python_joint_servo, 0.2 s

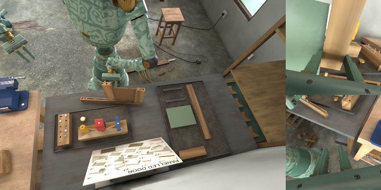R joints 72 57 -96 99 -73 47 -76, 437 -170 205, 6 70 -71, 99 -12 -3, 22. L joints 19 42 -91 103 70 139 66, 330 298 118, 85 52 -6, 51 -86 -3, 49. Torso joints 471. Base. Camera 622 601 961, -42 -13 -90, -51 85 11
right.servo_j([1.263, 0.989, -1.683, 1.722, -1.282, 0.822, -1.335])
right.gripper.move(0.022)
left.servo_j([0.339, 0.731, -1.589, 1.794, 1.225, 2.421, 1.160])
left.gripper.move(0.049)
torso.move(0.471)
base.move(0.000, 0.000, 0.000)

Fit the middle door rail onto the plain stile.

right.servo_j([1.263, 0.989, -1.684, 1.722, -1.283, 0.822, -1.334])
left.servo_j([0.344, 0.724, -1.600, 1.765, 1.236, 2.415, 1.185])
left.gripper.move(0.039)
